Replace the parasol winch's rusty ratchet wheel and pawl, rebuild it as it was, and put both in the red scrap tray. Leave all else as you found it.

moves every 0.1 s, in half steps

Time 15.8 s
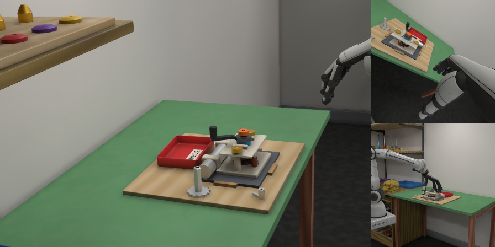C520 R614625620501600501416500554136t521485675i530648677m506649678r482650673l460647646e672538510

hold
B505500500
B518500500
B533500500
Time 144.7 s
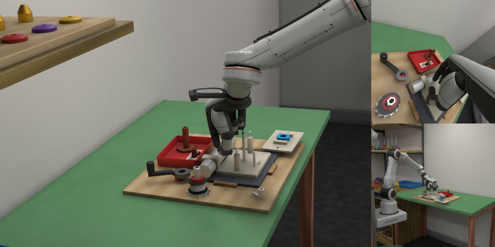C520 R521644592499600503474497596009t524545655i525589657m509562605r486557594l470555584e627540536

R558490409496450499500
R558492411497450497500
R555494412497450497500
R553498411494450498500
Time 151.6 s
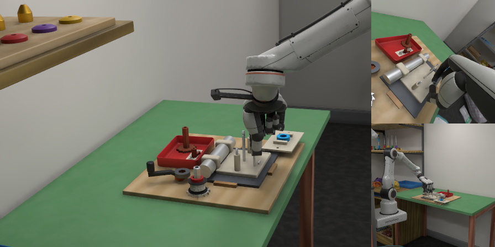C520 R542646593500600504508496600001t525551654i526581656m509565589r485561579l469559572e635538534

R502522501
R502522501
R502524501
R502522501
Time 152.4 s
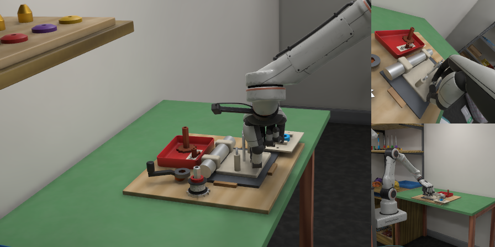C520 R542654593500600504508496600000t525551654i526580656m509565589r485561579l469559572e631539535

hold
Rt500503499i501497499
Rt500500501i500499500
Rt500499500i500501500
Rt500498500i500502500
Ri500502500
Rt500497500i499503500
Rt500493500i499507500m500498506r500497504l501498504
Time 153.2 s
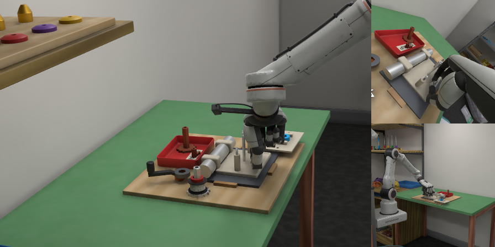C520 R542654593500600504508496600006t525547654i525584656m509564589r485561580l469559572e631539535

Rt500495500i499507500m500497510r501496505l500498504
Rm500497511r500497509l501497508
Rm499500509r500499507l500499505
Rm499501506r500500506l501500504
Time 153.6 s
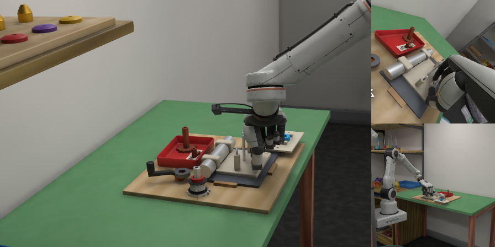C520 R542654593500600504508496600012t524542654i525591656m509561602r486557589l469556580e631539535

Rm500500503l501500502
R502486501m500500502r500500503l501500502
R502464501r500500503l500500502
R501436498499494502500r500500502l500500502
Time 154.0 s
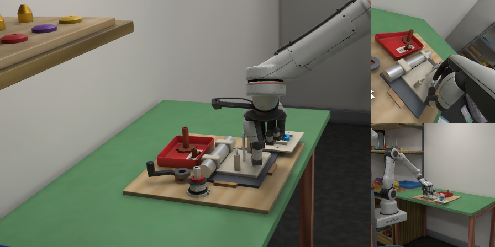C520 R542649593500600504507496600012t524543654i525591656m509561605r486557593l469556583e632538535

R497410497500484500500
R490398493498480499500l501499501
R477396485498478499500
R463406477498478499500
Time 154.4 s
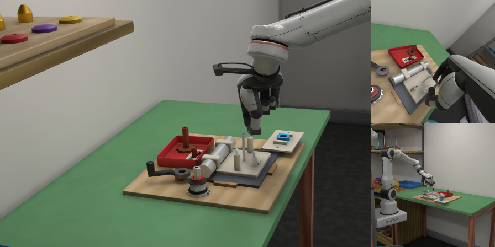C520 R539627590499600504492496600012t524543654i525591656m509561605r486557594l470555584e643537532

R446422465498478499500
R430444454498478499500
R418470447496478499500
R413498443496478501500
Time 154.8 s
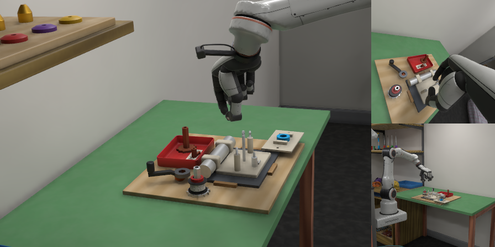C520 R523617580500600502475498597012t524543654i525591656m509561605r486557594l470555584e638538533

R413524443498478501500
R425548451498478501500
R440572462498478501500
R460582474497480503500
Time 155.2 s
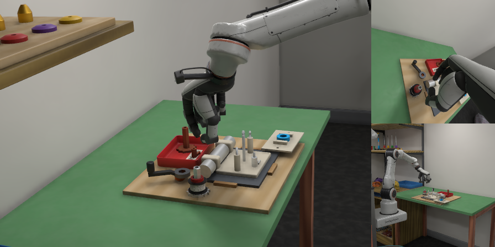C520 R507629570501600501460499591012t524543654i525591656m509561605r486557594l470555584e625540533

R479580487497482503500
R491566495497486503500
R498548499499490504500
R502526501
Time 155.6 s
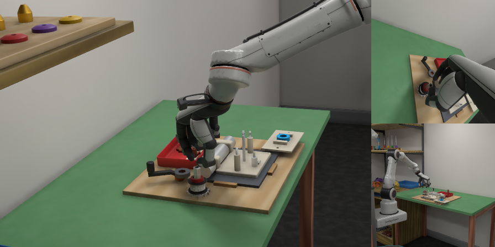C520 R504642569500600500451500587012t524543654i525591656m509561605r486557594l470555584e621541534

R504510501
R504500501
R504500501500500500500
hold
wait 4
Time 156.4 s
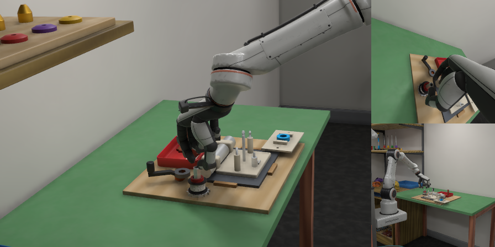C520 R505642569500600500451500587012t524543654i525591656m509561605r486557594l470555584e621541534

R501510504500496500500
R498520508500494500500
R498526506
R501526502
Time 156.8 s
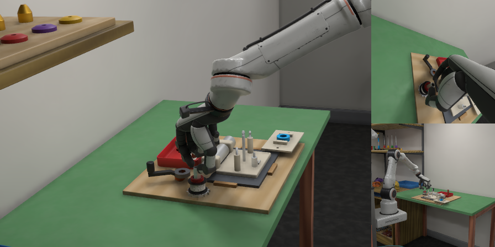C520 R504646570500600500448500586012t524543654i525591656m509561605r486557594l470555584e620541534

R502522501
R502512501
R502504501
hold
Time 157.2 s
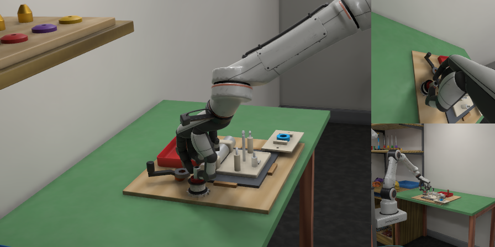C520 R504650570500600500448500586012t524543654i525591656m509561605r486557594l470555584e618542534

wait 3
Rt500502500i500497500
Rt500505500i501495500
hold
Rt500499500i501495500
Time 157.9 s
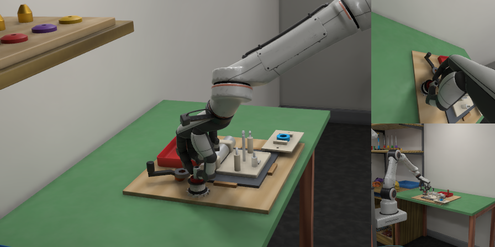C520 R504650570500600500449500586007t525546654i525587657m509561605r486557594l470555584e618542534

Rt500497500i500495500
Ri500495500
Ri500495500
Rt500502500i500498499
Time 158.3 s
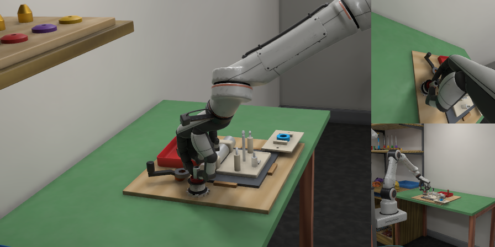C520 R504650570500600500449500586007t524544654i526582657m509561605r486557594l470555584e618542534

Rt501507498i501495497m500500498r500500497l500501498
Rt501512496i502491495m500500495r500500496l501500496
R502496501t501515494i502488493r500500496l501501496
R504484501500498500500m500500495r500500496l501501496
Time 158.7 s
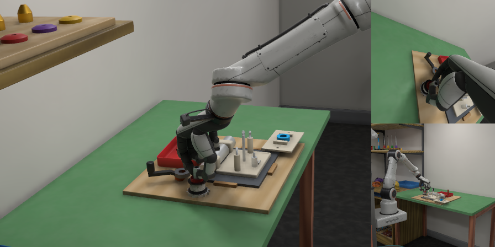C520 R504650570500600500449500586002t525547654i526580656m509562600r486557590l470556581e618542534

R505468504t501514494i502486493m500500496r500500496l501501496
R514442515499496502500t502514495i503486493m500500496r500501496
R526420526499494502500m500500496r500501496l500501497
R543418544500494500500t502514494m500500496r500501496l500501497
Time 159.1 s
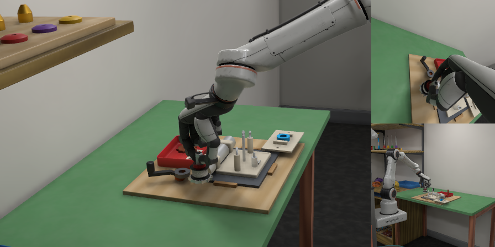C520 R507639573499600500446499584002t524548654i527580657m509562595r486558585l470557576e625540534

R556428558502494501500m500500496r499501496l500501497
R566444567502494501500m500501496r499501497l500501497
R568450572502494501500
R570458575502494501500m500502498r500502498l500501499
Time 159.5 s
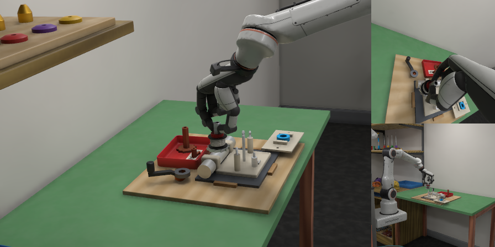C520 R520626587499600502442498581002t524548654i527580657m509563590r486558581l469559573e640538533

R570462573502494501500
R562470564502496501500
R553478555502496501500
R535496537
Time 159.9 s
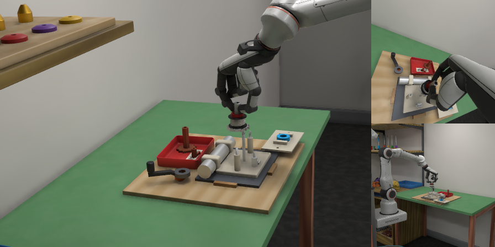C520 R534620601498600502439497579003t524548654i527580657m509564589r486560580l469559572e649537530

R518510518
R507510506501500498500
hold
hold
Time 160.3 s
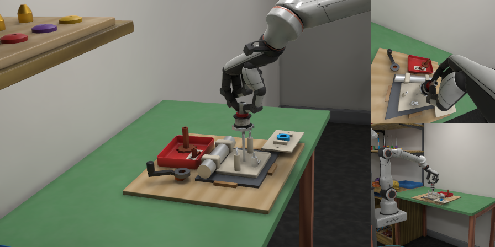C520 R536621604498600502438497579003t524548654i527580657m509564589r486560580l469559572e649537530

hold
hold
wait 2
R502498499502500501500
R503500497502498501500
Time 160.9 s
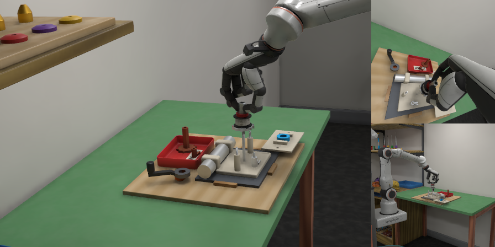C520 R536621604498600503438497579003t524548654i527580657m509564589r486560580l469559572e649537530

R501504496
R501506498
R502508501
R502508501
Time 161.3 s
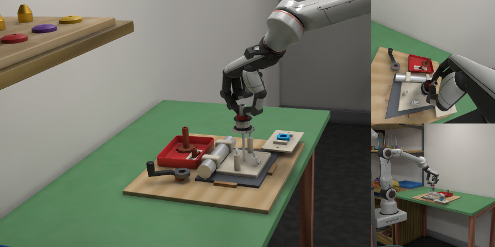C520 R536623603498600503438496578003t524548654i527580657m509564589r486560580l469559572e650537530

hold
R502502501
hold
hold
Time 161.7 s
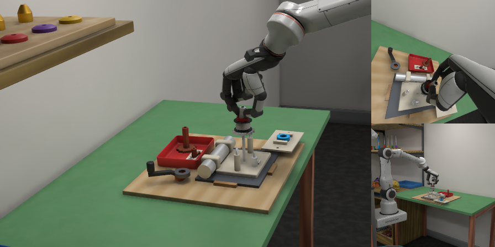C520 R536624603498600503438496578003t524548654i527580657m509564589r486560580l469559572e649537530

hold
R502514499t503514494r499501499
R502530499
R500540500
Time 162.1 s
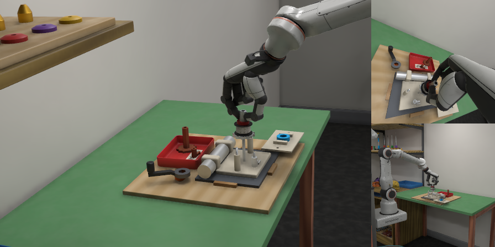C520 R536628603498600503438497578003t525548654i527580657m509564589r485561579l469559572e649537530

R500542500
R502542501
R502542501
R502542501
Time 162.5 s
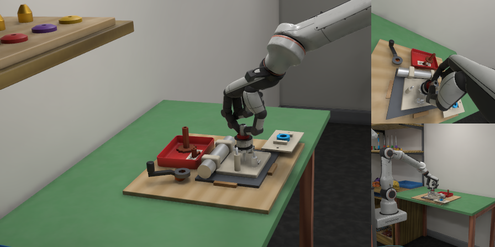C520 R536638603498600503437497578003t525548654i527580657m509564589r485561579l469559572e646537532

R502538501
R502528501
R502516501
R502506501
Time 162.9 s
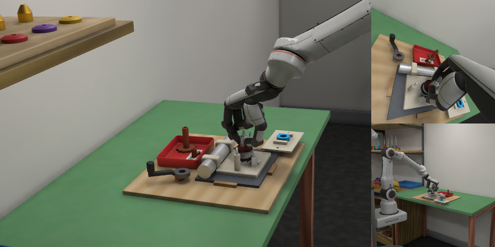C520 R536645603498600503437497578003t525548654i527580657m509564589r485561579l469559572e643537533

R502500501
hold
hold
R502500501t501507497i500493496
Rt500499500i500499500
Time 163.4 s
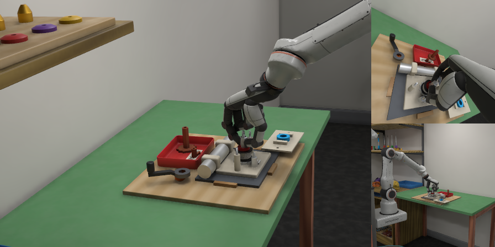C520 R536645603498600503437496578003t525548654i527580657m509564589r485561579l469559572e643537533

Ri500501500
Rt500499500i501502500
Rt500499500i500502500
Rt500498500i500503500
Rt500493501i499509500m500499506r500500504l501498504
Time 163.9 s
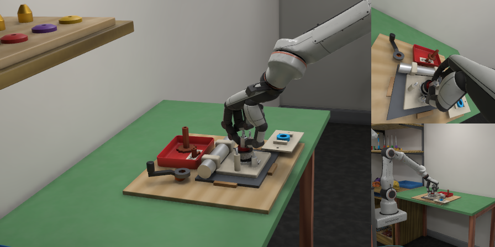C520 R536645603498600503437496578007t525545654i527583657m509564589r485561579l469559572e643537533

Rt499494500i498507499m500499508r500498505l500498504
Rt499498500i498504500m500500508r500497510l501497508
Rt500502500i499501500m500500508l500499505
R500492500t500503500m500499507r500500505l500500504
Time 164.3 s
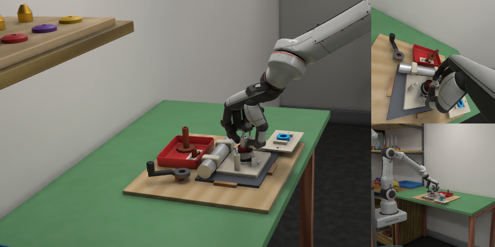C520 R536645603498600503437497578015t524541655i525590657m509563599r486557589l469556580e643537533

R500480500m500500503r500500503l501500502
R502464501m500500503r500500503l501500502
R502448499l501500502
R501446498r500500502l501500502
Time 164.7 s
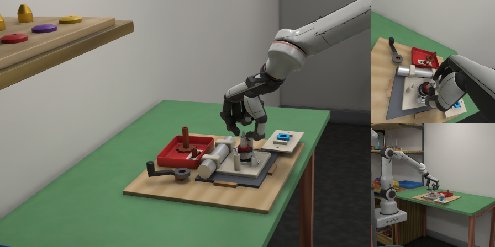C520 R536640603498600503438496578013t525542655i525591657m509562604r486558593l469556582e646537532

R500460500
R502478501m500500501l501499501
R502490501l500499501
hold
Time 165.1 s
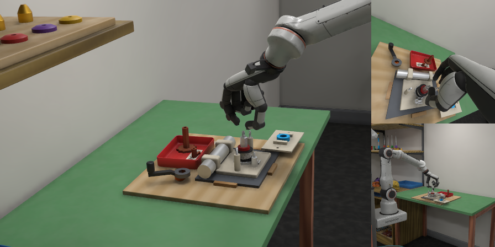C520 R536632603498600503438496578013t525543655i525591657m509562605r486557594l470556584e648537531

hold
Rt500499502i500502503m500500501
Rt500491510i498513514m499500515
Rt499473521i502534521m497520549
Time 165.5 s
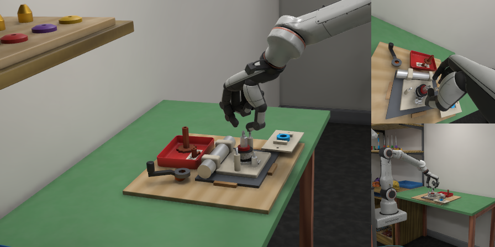C520 R536632603498600503438496578024t524536662i523601668m508561617r486557594l469555585e647537531

Rt500455519i507547515m496560565
Rt498457509i507539504m500578550
Rt497471499i507520498m503555519
Rm503529502
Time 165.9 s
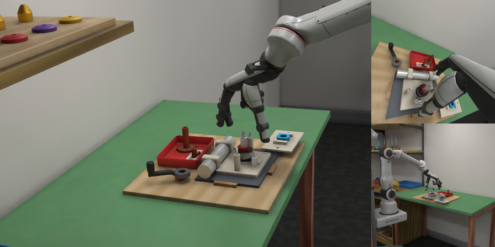C520 R536632603498600503437496578134t522487676i532647677m508639678r486557594l469555585e647537531

Rm501513500
Ri501501500
R503500503t500508501i500493501m500494500
R514506515500494500500t500514501i500486501m500489499
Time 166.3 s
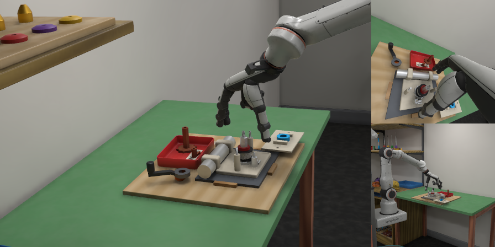C520 R536632603498600503437496578136t521487676i534646677m509646678r486557594l469555585e647537531

R529514529500488500500t500515501i500486501m500489500
R540518541498484499500t500513500i500488500m500489500
R546522549498480499500t500506500i500489500m500488500
R546522549500480500500t500507500i500496500m500489500
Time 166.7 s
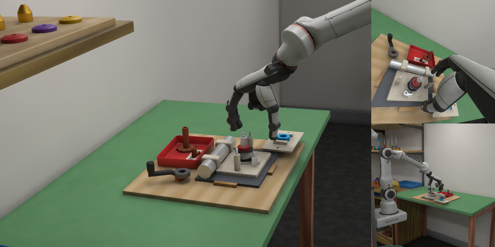C520 R544636611499600502428498570103t521505676i533627678m508630678r486557594l469555585e647537530

R546522549500480500500i500496500m500495500
R548522550500480500500i500499500m501500500r500500499l501500500
R546522549500480500500t500507500i500495500m500498500r500500497l501501498
R545522546500480500500t500501500i500499500m500499500r500499500l501500500
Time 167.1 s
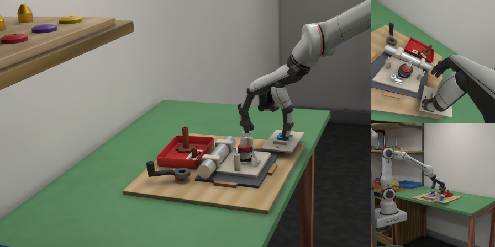C520 R555642623499600501417498556090t521512677i533623678m509624678r486557592l470556584e645537533

R546522549500478500500t500499500r500500501
R546522549499478498500t500497500l500500501
R545522546499480498500
R534516535501486498500
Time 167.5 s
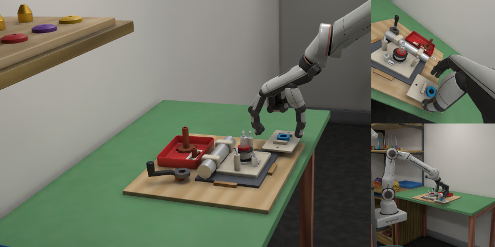C520 R565647633500600500410500543093t521510677i533623678m509624678r486557594l470556585e641538541

R522510523502492499500
R511504512502496501500
R504502501500498500500
R502500499
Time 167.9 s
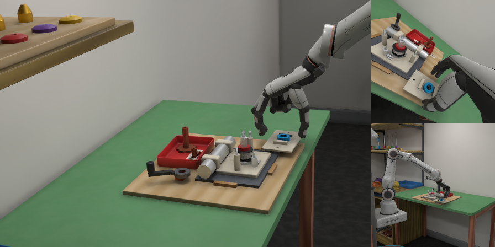C520 R567648636500600500408500540093t521510677i533623678m509624678r486557594l470556585e640538544

hold
hold
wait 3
R501516496
R502532492
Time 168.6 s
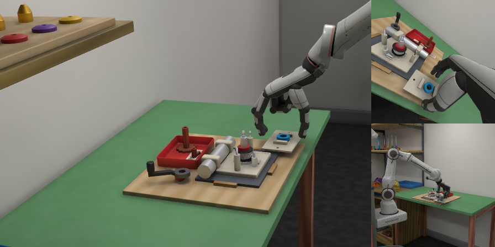C520 R567649635500600500408500540093t521509677i533623678m509624678r486557594l470556585e640538544

R502532494
R501520498
R501510498
hold
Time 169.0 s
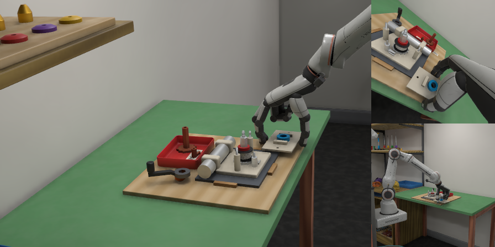C520 R567655635500600500408500540093t521509677i533623678m509624678r486557594l470556585e639539546

hold
Rt500503500i500497500m500497500
Rt500505500i500495500m500495500
Rt500505500m500495500
Rt500505500i500495500m500495500
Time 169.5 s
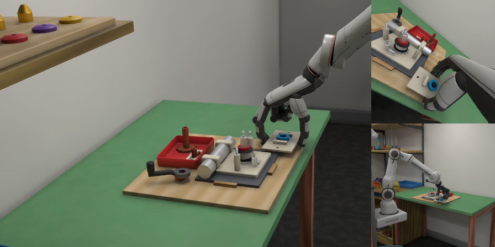C520 R567655635500600500408500540085t521513677i533619678m509620678r486557594l470556585e639539546

Rt500499500i500495500m500495500
Rt500502500i500499500m500499500
Rt501509500i500498500m500498500r500500497l501500498
Rt501517499i500496500m500496499r500500496l501500496
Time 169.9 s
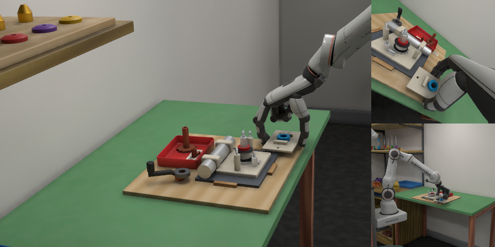C520 R567655635500600500408500540083t521513677i534618678m509618678r486557593l470556584e639539546

R502496501t501516499i500494500m500494499r500500496l501501496
R500486500t501516499i499491500m500492499r500500496l501501496
R499472498i499491499m500491498r500500496l501501496
R496450493r500501496
